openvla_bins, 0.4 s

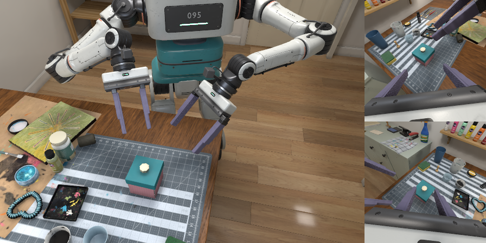R -134 17 768, 20 98 2, -96 20 -18, 60. L 10 42 810, -61 75 26, -51 -62 60, 120. Base. Camera 767, -1 -69 -72

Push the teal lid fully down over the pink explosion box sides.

126 121 127 128 128 128 119 130 126 127 128 128 128 239 128 128 128
